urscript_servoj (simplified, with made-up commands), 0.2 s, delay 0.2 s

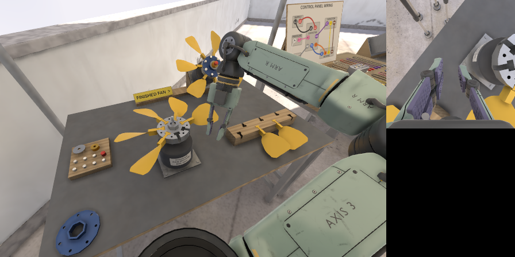R joints 74 114 -81 101 -45 103 64, 598 -104 201, -32 20 -93, 52 86 0, 26. Torso joints 605. Base. Camera 239 -6 559, 72 -5 -69, -7 -100 0
servoj([1.2899, 1.9866, -1.4160, 1.7701, -0.7858, 1.8047, 1.1216])
rq_move(199)
set_torso([0.605])
set_base([0.000, 0.000, 0.0000])

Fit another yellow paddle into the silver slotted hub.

servoj([1.4214, 1.9486, -1.4575, 1.6630, -0.7993, 1.6723, 1.5210])
